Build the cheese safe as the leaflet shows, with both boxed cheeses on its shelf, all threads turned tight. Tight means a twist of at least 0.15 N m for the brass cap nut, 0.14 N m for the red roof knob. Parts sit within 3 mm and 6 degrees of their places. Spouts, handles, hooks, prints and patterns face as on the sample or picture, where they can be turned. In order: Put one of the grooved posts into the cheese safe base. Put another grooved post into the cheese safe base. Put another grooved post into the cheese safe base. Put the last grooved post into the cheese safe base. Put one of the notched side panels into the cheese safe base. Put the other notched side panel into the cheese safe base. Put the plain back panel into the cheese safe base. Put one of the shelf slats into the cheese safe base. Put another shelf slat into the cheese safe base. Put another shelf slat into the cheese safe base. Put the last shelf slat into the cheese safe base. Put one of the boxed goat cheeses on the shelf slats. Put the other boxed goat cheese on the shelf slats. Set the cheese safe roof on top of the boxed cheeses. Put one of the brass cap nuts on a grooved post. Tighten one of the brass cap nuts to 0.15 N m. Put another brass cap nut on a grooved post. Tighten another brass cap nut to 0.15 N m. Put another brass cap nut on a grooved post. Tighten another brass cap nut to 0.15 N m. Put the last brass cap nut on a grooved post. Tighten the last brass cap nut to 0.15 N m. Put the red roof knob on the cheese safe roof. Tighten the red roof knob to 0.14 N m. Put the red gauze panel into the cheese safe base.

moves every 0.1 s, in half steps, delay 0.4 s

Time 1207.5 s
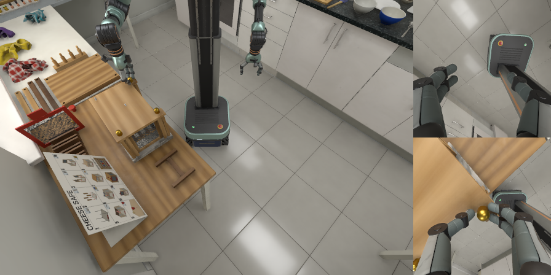C559 R403673442500600501499499600023t500479645i512518647m488519647e390628518 L567725510500600500400500500090t500554645i512447647m488447647e571620574

R498498501500598500500t500508496i500492497m500492497
R498498501500608500500t500509496i500492497m500491497
R498496501500612500500t500511495i500490496m500489496
R498496501500612500500t500511495i500489496m500488496
R499496503501612502500t500513495i500488495m500487495
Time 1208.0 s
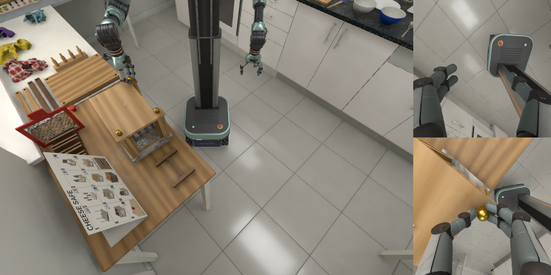C559 R403673442500600501524499597015t500483645i512514646m488516646e389628518 L567725510500600500400500500090t500554645i512447647m488447647e571620574

R499496503501608502500i500487495
R499496503498612501500
R499496503498610501500
R499496503500612500500t500512495i500488495
R499496503500612500500
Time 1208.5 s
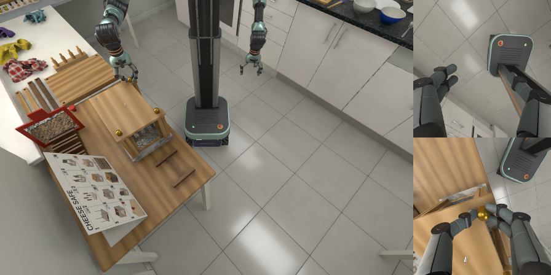C559 R403673442501600500595499530014t500484644i512514646m488516646e388628519 L567725510500600500400500500090t500554645i512447647m488447647e571620574

R499496503500610500500t500511496i500489496m500488496
R499496503500612500500t500510496
R499496503501612502500m500489496
R501496502501610502500
R501496502500612500500t500510496i500490496m500490496
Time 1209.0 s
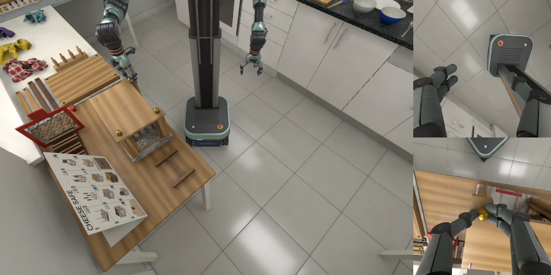C559 R403673443501600499574499433014t500484644i512514646m488516646e388627520 L567725510500600500400500500090t500554645i512447647m488447647e571620574

R501496502500608500500t500509496i500491497
R501496502500610500500m500491497
R501496502500612500500
R501496502500608500500
R501496502500612500500
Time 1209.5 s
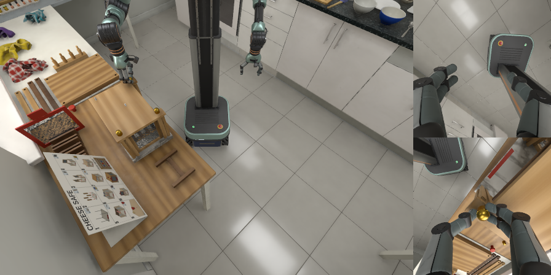C559 R404673443500600499479499402014t500484645i512514646m488515646e389628520 L567725510500600500400500500090t500554645i512447647m488447647e571620574

R501496502500610500500
R501496502500612500500
R501496502500610500500i500492497m500492497
R503496501500612500500
R502496499500610500500
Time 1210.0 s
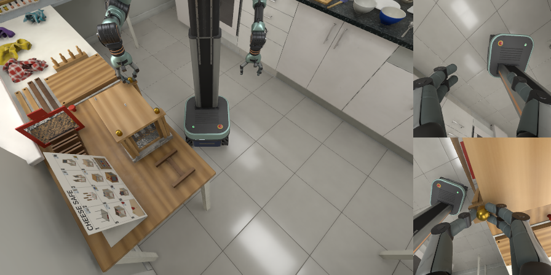C559 R404673442500600500405500469014t500483645i512513646m488515646e390629519 L567725509500600500400500500090t500554645i512447647m488447647e571620574

R500496500500612500500
R500496500500586500500
R502496499500540500500
hold
hold
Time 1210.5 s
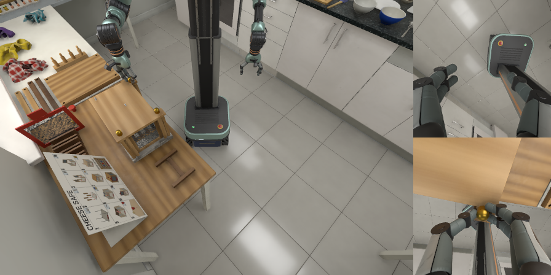C559 R404673442500600501425500566014t500483645i512513646m488515646e390629519 L567725510500600500400500500090t500554645i512447647m488447647e571620574

R503496501500492500500t500508498i500494498m500493498
R503494501500478500500t500503499i500498499m500498499
R503494501500444500500t500499500i500501500m500501500
R504496503498410501500t500498500i500502500m500502500
R504498504498394501500t500497500i500503500m500503500
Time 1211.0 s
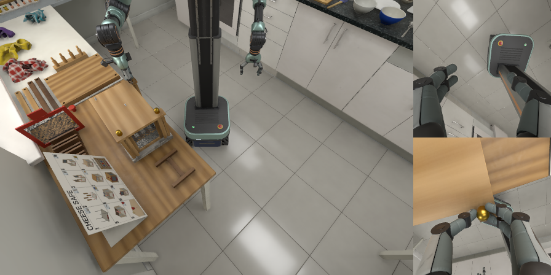C559 R403673442500600501456499590014t500483645i512513646m488515646e390629518 L567725510500600500400500500090t500554645i512447647m488447647e571620574

R502498504500390500500t500496500i500503500m500504500
R502498504500390500500t500495500i500508499m500506500
R500500504500390500500
R500500504500390500500i500504500
R499498503500388500500
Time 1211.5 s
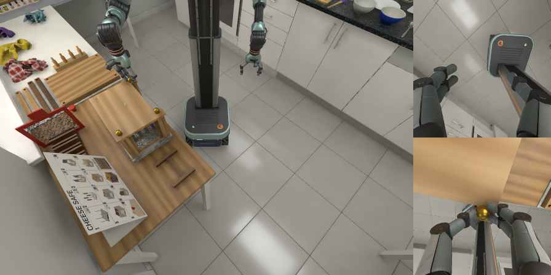C559 R404672442499600500413500549019t500481645i512517647m488517647e390629519 L567725510500600500400500500090t500554645i512447647m488447647e571620574

R499498503500392500500
R499498503500392500500
R499498503500390500500
R497500504500390500500
R496500502500388500500
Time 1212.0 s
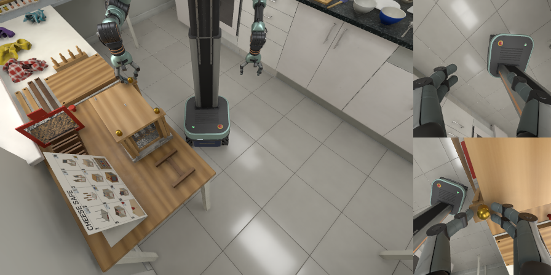C559 R404672443500600500414500449030t500476645i512524647m488523647e389628520 L567725510500600500400500500090t500554645i512447647m488447647e571620574

R498498501500392500500
R500498500500392500500
R500498500500390500500
R499498498500390500500
R497498499500392500500
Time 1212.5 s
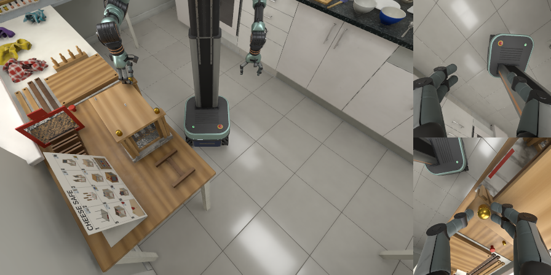C559 R403673443500600500500500400030t500476645i512523647m488523647e388627520 L567725510500600500400500500090t500554645i512447647m488447647e571620574

R500498500500392500500
R500498500498392501500
R501500497500390500500
R501500497500390500500
R502498499500390500500
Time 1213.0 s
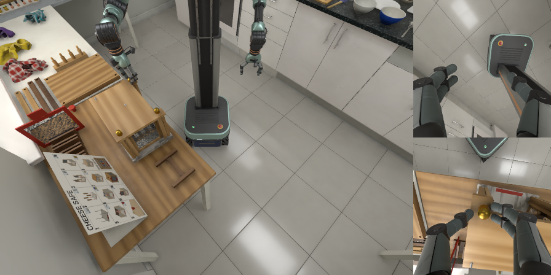C559 R403672443501600500586499448030t500476645i512523647m488523647e388627520 L567725510500600500400500500090t500554645i512447647m488447647e571620574

R502498499500392500500
R504498498500392500500
R504498498500392500500
R503498501498390501500
R503498501500400500500
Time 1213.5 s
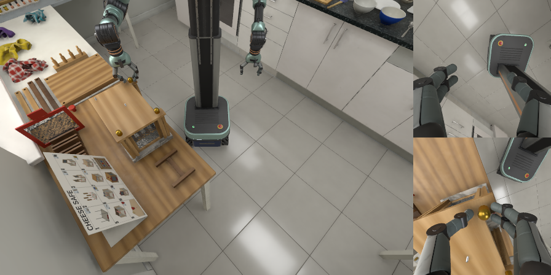C559 R403672442501600500588499547030t500476645i512523647m488523647e388627519 L567725510500600500400500500090t500554645i512447647m488447647e571620574

R501498502500436500500
R501498502500476500500
hold
hold
R502500499500504500500t500504500i500495500m500496500
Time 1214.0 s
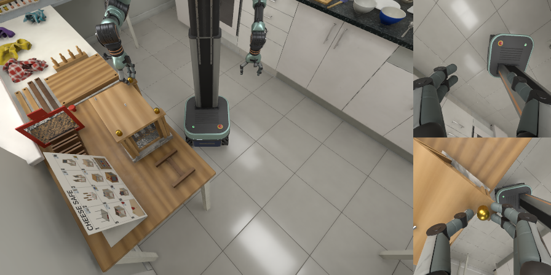C559 R403672442500600501508499600030t500476645i512523647m488523647e390628518 L567725510500600500400500500090t500554645i512447647m488447647e571620574

R502500499500506500500m500495500
R502500499t500504500i500495500m500495500
Rt500504500i500494500m500495500
Rt500504500m500495500
R501498502500508500500t500502499i500498499m500498499
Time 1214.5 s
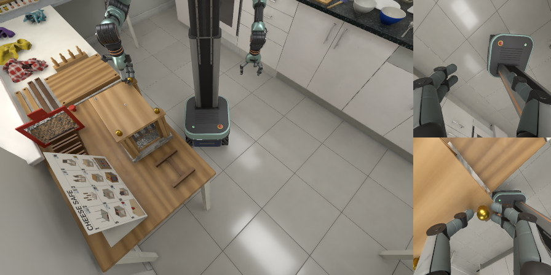C559 R403672442500600501499499600029t500477645i512523647m488523647e390629518 L567725510500600500400500500090t500554645i512447647m488447647e571620574

R498498501500546500500t500508497i500493497m500493497
R498500501500588500500t500513494i500489495m500489495
R498498501500606500500t500515493i500488495m500487495
R498498501498610501500t500516493i500488495m500486495
R499498503498610501500t500513494i500490496m500488495
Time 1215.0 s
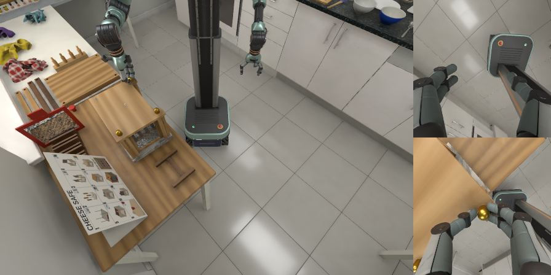C559 R403673442500600501502499600017t500483645i512516647m488517647e390629518 L567725510500600500400500500090t500554645i512447647m488447647e571620574

R501496502500610500500t500511495i500491497m500489496
R501498502500612500500t500510496i500492497
R501498502500610500500
R501496502500610500500t500513494i500490496m500488495
R501498502500610500500t500515493i500488495m500486495
